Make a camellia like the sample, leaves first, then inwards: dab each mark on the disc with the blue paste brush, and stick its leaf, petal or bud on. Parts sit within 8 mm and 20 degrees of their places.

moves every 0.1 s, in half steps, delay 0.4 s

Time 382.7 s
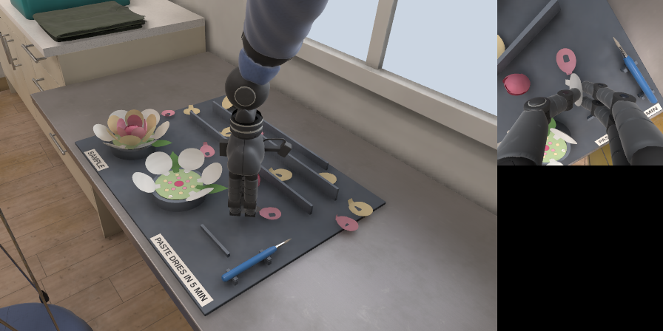C537 R501641407500600498491498400000t500490677i515510679m485511679e513487325

R498464501t500506498
R498464501i500495498
R498476501
R498490501
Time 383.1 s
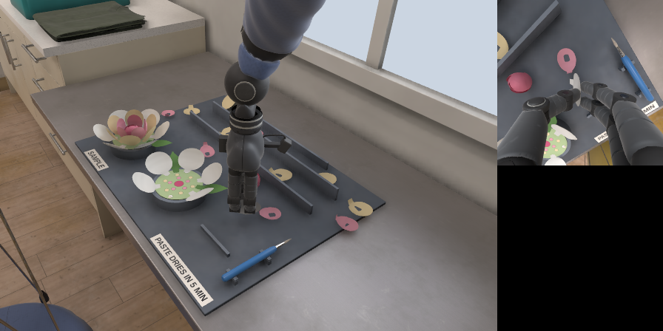C537 R501638407500600498491498400000t500490676i515509678m485510678e513486324

hold
hold
R478476498509500501500
R455458497520502501500
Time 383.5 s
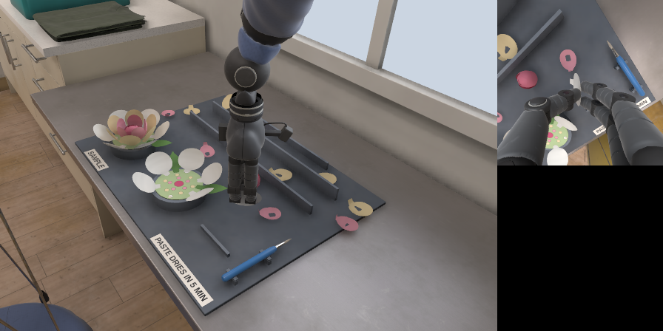C537 R501632407500600498491498400000t500491677i515509678m485510678e512483321

R430458492530504501500
R415470494539506501500
R415482494541506505500
R420490496541506505500
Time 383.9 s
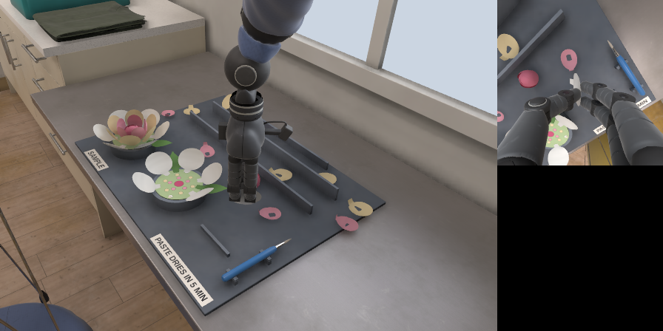C537 R500631407500600500491500400000t500491677i515509678m485510678e512482319

R426498498538504504500
R429502496536504505500e477484466
R429510496536504505500
R431516496534504503500
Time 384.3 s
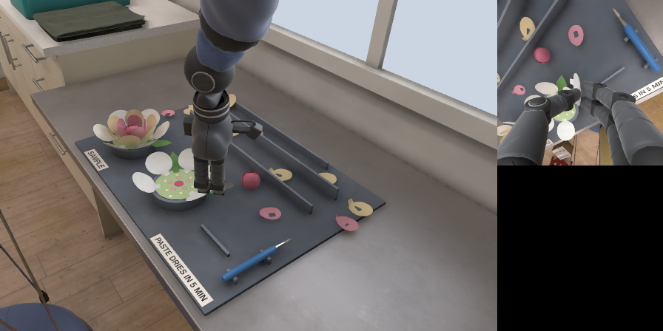C537 R486625406499598520487520403000t500491677i515509678m485510678e504471304

R437526493529504503500
R448532495527504502500
R464536495520502502500
R477534496512502502500
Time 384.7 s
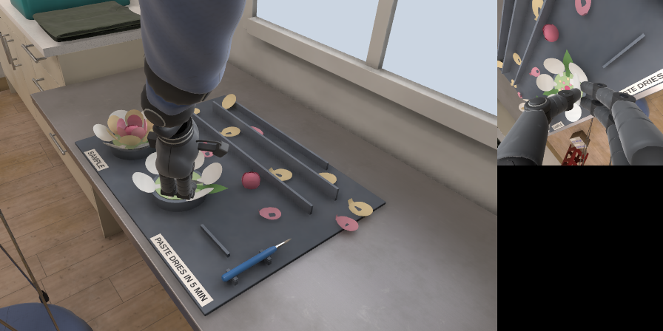C537 R470626407497588547483546413000t500491677i515509678m485510678e500467298

R488524498
R492510501502500499500
R496502500
hold
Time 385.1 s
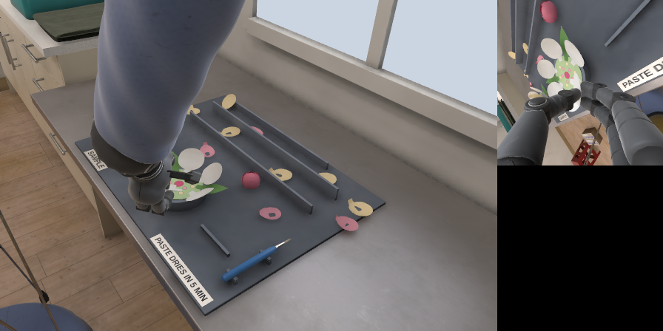C537 R459632406496578562479560423000t500491677i515509678m485510678e503475304

hold
R497506503501500502500t500505498i500497499
R496514506501498502500t500504498
R497514503
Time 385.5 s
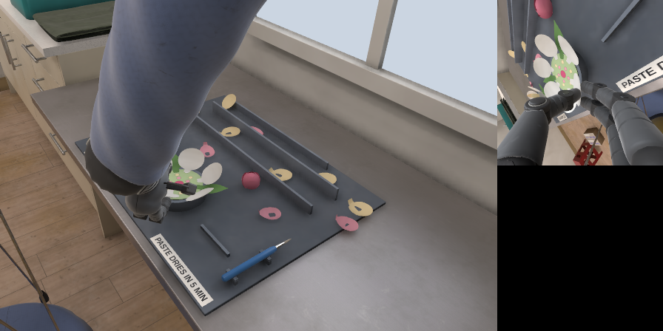C537 R458635406496577564479562424000t500491677i515509678m485510678e505479307

R498510501t500504499m500497499
R497506499t500503499i500498500
hold
R497498499500500500500i500498499m500498499
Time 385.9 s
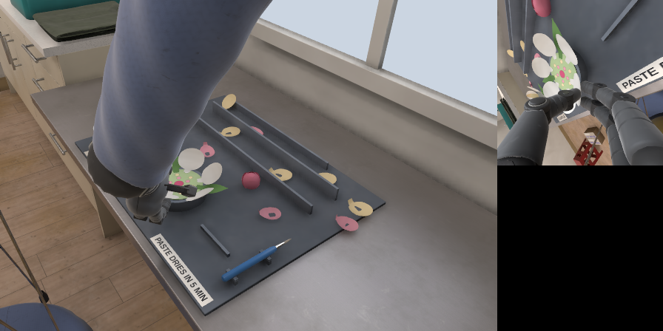C537 R457637407495577564479562424000t500491677i515509678m485510678e506481308

hold
hold
R498500501
hold
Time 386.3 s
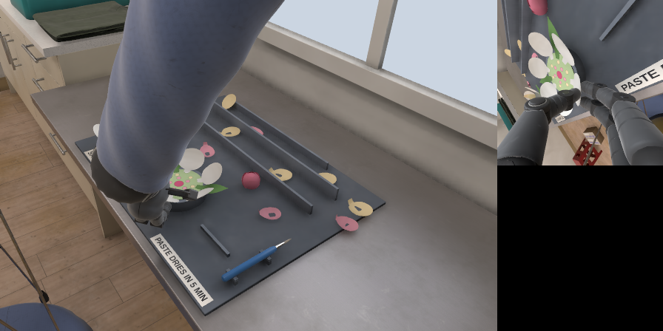C537 R458639407495577564479562424000t500490677i515510679m485509678e506483309

R496500500
hold
R497498499
hold
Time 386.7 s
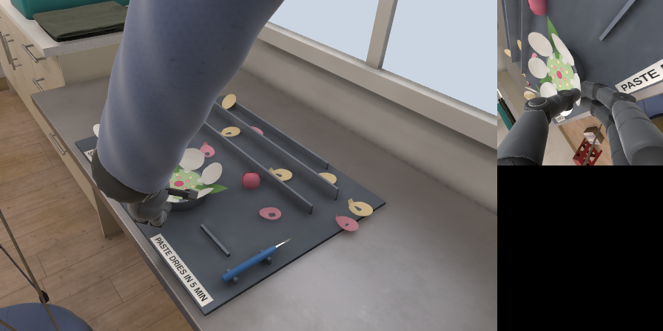C537 R458639407495577564479562424000t500490677i515510678m485510678e506483309

hold
hold
hold
hold
